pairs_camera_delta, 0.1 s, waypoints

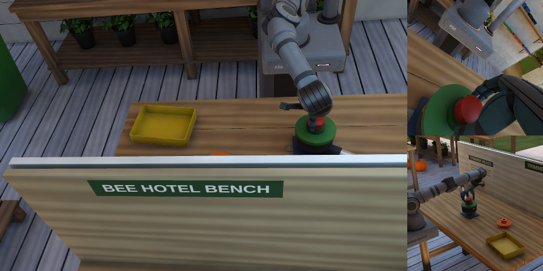R 325 -43 1053, 13 66 74, 47 -70 54, 53, tips 13 6 105, 18 72 105, 3 72 106. Base. Camera 918, -13 -66 -74

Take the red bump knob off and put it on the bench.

position x=+0 y=+0 z=+0 rotation rx=+3.0 ry=+15.0 rz=+16.9 grip=+1 thumb thumb_x=-1 thumb_y=+0 thumb_z=+0 index index_x=+0 index_y=+0 index_z=+0 middle middle_x=+0 middle_y=-1 middle_z=+0 | base forward=+0 left=+0 turn_left=+0.0
